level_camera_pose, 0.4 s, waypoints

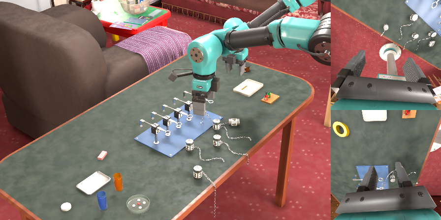R 255 947 1769, 5 99 8, 85 0 -53, 46. L 90 817 1308, 0 100 0, 35 0 94, 94. Camera 1140, -2 54 84, 100 4 0
R564737692505599508585500447046 L523704577500600500535500594094

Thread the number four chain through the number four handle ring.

R559743684500599514600500501046
